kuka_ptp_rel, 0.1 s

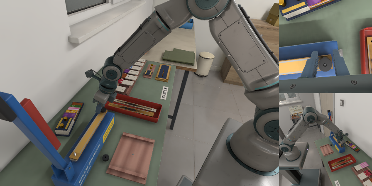R joints -4 42 17 100 -26 23 16, 629 176 109, 29 11 -95, 38 -93 1, 28. Torso joints 558. Base. Camera 179 515 609, 47 -65 -59, -78 -62 7

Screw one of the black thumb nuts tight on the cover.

PTP_REL {A1 2.99, A2 0.74, A3 3.83, A4 0.08, A5 -0.85, A6 2.26, A7 -7.61}
